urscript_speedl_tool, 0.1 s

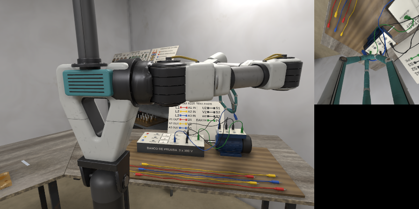R 410 261 990, 38 92 11, 4 -13 99, 0, tips 0 -2 199, 4 3 201, -5 3 201. Base. Camera 1461, -1 21 98, 100 3 0

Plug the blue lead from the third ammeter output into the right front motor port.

speedl(in_tool([0.003, 0.068, 0.005, -0.26, 0.09, 0.70]), a=5)
rq_move(167)
set_thumb([0.000, 0.000, 0.000])
set_index([0.000, 0.000, 0.000])
set_middle([0.000, 0.000, 0.000])
set_base([0.000, 0.000, 0.00])
